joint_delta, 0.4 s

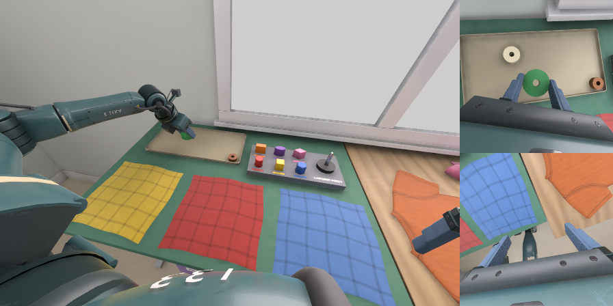R joints 106 69 -89 131 -75 98 -117, 328 -257 965, 0 0 -100, 0 -100 0, 110. L joints 80 73 -85 94 -102 57 18, 549 418 864, 49 -5 -87, -12 -99 -1, 49. Torso joints 314. Base. Head 24 41. Camera 106 34 1250, 69 31 -66, 41 -91 0

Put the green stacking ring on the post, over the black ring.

L514418514547446555602490 B500500500
